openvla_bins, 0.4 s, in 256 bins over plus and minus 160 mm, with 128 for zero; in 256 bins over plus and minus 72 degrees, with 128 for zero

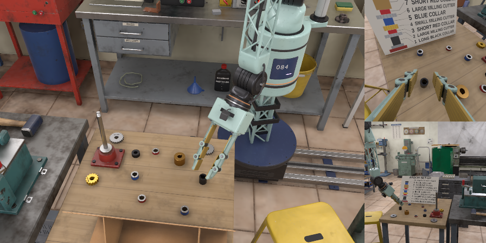R 77 161 1185, -43 89 17, -75 -45 49, 48. Base. Camera 994, 0 -74 -68

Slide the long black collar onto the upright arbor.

128 148 146 128 128 128 70 128 128 128
